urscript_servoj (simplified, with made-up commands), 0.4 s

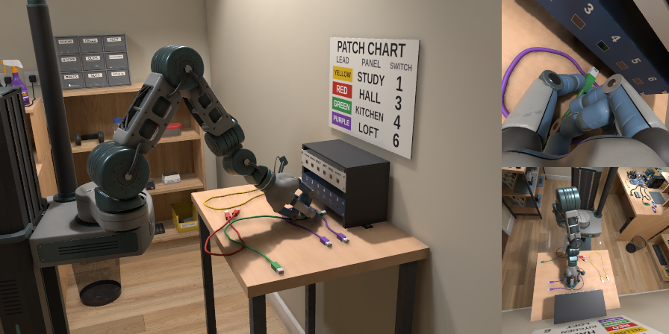R joints 68 -91 30 127 17 -25 111, 609 -45 868, 76 4 -64, 5 -100 -1, 8, tips 0 -13 159, -14 0 130, 0 14 160, 23 0 97. Torso joints 565. Base. Camera 233 -1149 1372, 18 94 -30, 98 -20 -4
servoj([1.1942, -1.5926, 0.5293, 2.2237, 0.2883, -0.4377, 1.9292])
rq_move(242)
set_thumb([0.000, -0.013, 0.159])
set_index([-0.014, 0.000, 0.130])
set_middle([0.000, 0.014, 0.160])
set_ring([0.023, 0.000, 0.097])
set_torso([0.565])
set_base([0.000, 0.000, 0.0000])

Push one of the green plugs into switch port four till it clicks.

servoj([1.1944, -1.5925, 0.5141, 2.2263, 0.2872, -0.4255, 1.9255])
rq_move(255)
set_thumb([0.000, -0.001, 0.152])
set_index([-0.018, 0.000, 0.127])
set_middle([0.000, -0.003, 0.150])
set_ring([0.024, 0.000, 0.098])
set_base([0.000, 0.000, -0.0001])
